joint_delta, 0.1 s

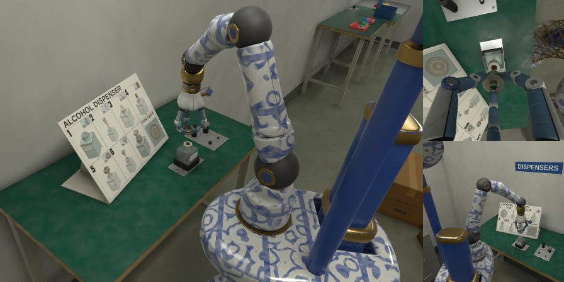R joints 32 20 -23 112 10 51 -170, 320 -320 168, 0 0 -100, -35 94 0, 35, tips 0 -24 146, 22 13 146, -23 13 146. Torso joints 533. Base. Camera 226 635 792, 1 -82 -57, -99 -8 10

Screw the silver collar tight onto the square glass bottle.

R537501543503484490494485t500516493i480490490m520488489 B500500500
